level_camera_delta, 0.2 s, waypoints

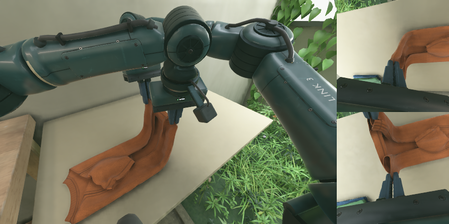R -71 223 379, 9 98 -16, -82 -2 -57, 5. L 15 220 271, -4 95 30, -97 3 -23, 3. Base. Head -15 36. Camera 392, 0 59 81, 100 0 0

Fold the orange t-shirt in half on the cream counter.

R478487485501500500502 L478488483496493499499 B500500500
